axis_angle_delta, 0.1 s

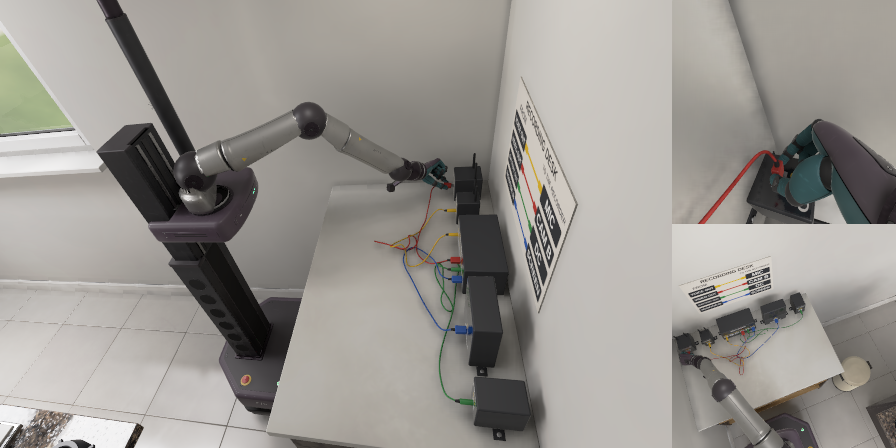R 757 329 48, 73 -3 -69, 6 100 2, 6, tips 16 32 124, 15 62 125, 7 45 63, -10 43 56, -22 42 51. Base. Camera 694 -759 911, -24 70 -68, 97 16 -18

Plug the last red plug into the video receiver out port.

position: 0.2 -0.2 0.0; rotation: -0.03 0.03 1.00 2.0; gripper: 0.0; thumb: -0.1 1.4 -0.4; index: 0.2 -1.3 -0.4; middle: 0.0 0.0 0.0; ring: 0.0 -0.1 0.1; little: 0.0 0.0 0.0
base: 0.0 0.0 0.0
